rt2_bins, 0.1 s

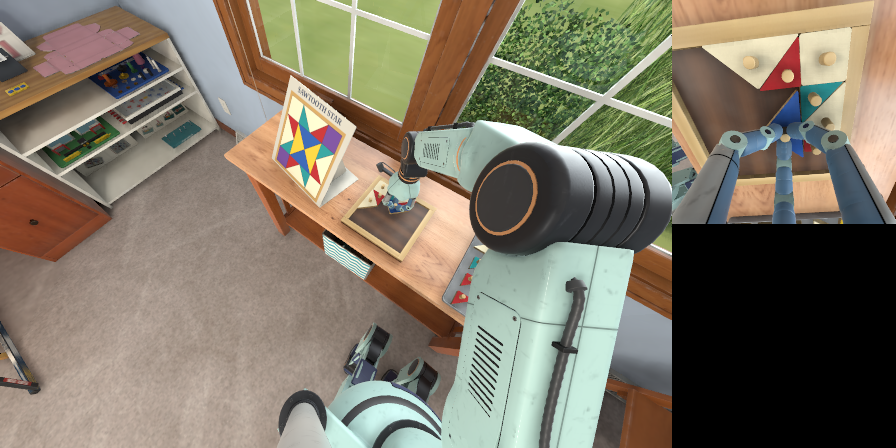R 459 322 49, 0 -1 -100, 81 -59 0, 7, tips 0 -10 146, 11 6 146, -10 6 146. Base. Camera 32 247 689, 35 27 -90, 60 -80 0

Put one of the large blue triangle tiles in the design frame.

0 129 129 126 128 128 128 255 128 128 128 128 128 128 128 128 128 128 128 128
